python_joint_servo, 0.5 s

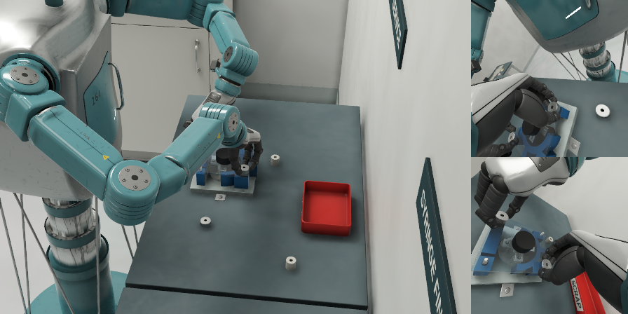R joints 73 34 -80 105 63 -56 13, 471 -42 72, 0 0 -100, 53 85 0, 17, tips 16 30 124, 24 62 125, 6 63 125. L joints 78 31 -85 101 106 -70 -63, 368 46 72, 0 1 -100, 58 81 1, 17, tips 14 -31 124, 24 -62 126, 6 -62 125. Torso joints 343. Base. Camera 600 -1296 1062, -9 79 -61, 99 12 0
right.servo_j([1.277, 0.601, -1.390, 1.837, 1.108, -0.981, 0.232])
right.gripper.move(0.017)
right.move_thumb(0.016, 0.030, 0.124)
right.move_index(0.024, 0.062, 0.125)
right.move_middle(0.006, 0.063, 0.125)
left.servo_j([1.359, 0.538, -1.481, 1.755, 1.856, -1.221, -1.092])
left.gripper.move(0.017)
left.move_thumb(0.014, -0.031, 0.124)
left.move_index(0.024, -0.062, 0.126)
left.move_middle(0.006, -0.062, 0.125)
torso.move(0.343)
base.move(0.000, 0.000, 0.000)

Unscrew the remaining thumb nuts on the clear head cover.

right.servo_j([1.328, 0.409, -1.338, 1.347, 1.812, -1.274, -1.113])
right.gripper.move(0.002)
right.move_thumb(0.016, 0.045, 0.119)
right.move_index(0.022, 0.055, 0.123)
right.move_middle(0.006, 0.056, 0.122)
left.servo_j([1.316, 0.728, -1.518, 2.158, 1.139, -0.934, 0.181])
left.gripper.move(0.002)
left.move_thumb(0.016, -0.048, 0.119)
left.move_index(0.022, -0.052, 0.123)
left.move_middle(0.006, -0.055, 0.123)
